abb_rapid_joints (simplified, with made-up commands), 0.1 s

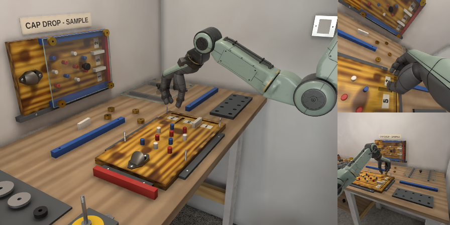R joints -39 12 104 -9 -80 16, 531 355 95, 0 3 -100, 93 38 1, 31, tips 20 31 149, 31 81 150, 8 81 150, -14 48 79. Torso joints 741. Base. Camera -375 684 455, 87 -30 -39, -32 -95 0
MoveAbsJ [-39.3,12.3,103.9,-9.0,-79.6,16.3], v10, fine, tool0;
g_MoveTo 31.1;
Set_thumb [19.8,31.2,148.9];
Set_index [31.1,81.4,150.2];
Set_middle [8.4,81.4,150.0];
Set_ring [-13.6,48.4,79.4];
Set_torso [741.3];
Set_base [0.0,0.0,0.0];

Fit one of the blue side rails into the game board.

MoveAbsJ [-31.6,13.4,102.4,-2.6,-78.5,6.6], v400, fine, tool0;
g_MoveTo 31.2;
Set_thumb [19.9,31.0,148.9];
Set_index [31.1,81.1,150.1];
Set_middle [8.3,81.5,149.9];
Set_ring [-13.6,48.4,79.0];
Set_base [0.1,0.0,0.0];
